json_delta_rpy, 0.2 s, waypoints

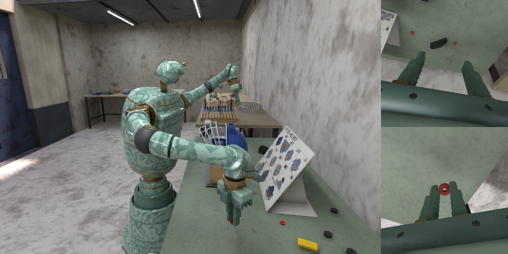R 590 -458 859, 1 -1 -100, 81 -59 1, 18. L 460 360 1118, 25 6 -97, -26 97 0, 63. Base. Camera 689 -1061 1327, -36 90 -26, 93 37 -2

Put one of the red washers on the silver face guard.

{"right": {"position": {"x": -62.1, "y": 109.2, "z": 78.2}, "rotation": {"roll": 0.4, "pitch": 0.6, "yaw": 11.8}, "grip": 0.00}, "left": {"position": {"x": 0.3, "y": -0.2, "z": 0.0}, "rotation": {"roll": -0.6, "pitch": 0.1, "yaw": 0.1}}, "base": {"forward": 0.0, "left": -0.1, "turn_left": 0.0}}
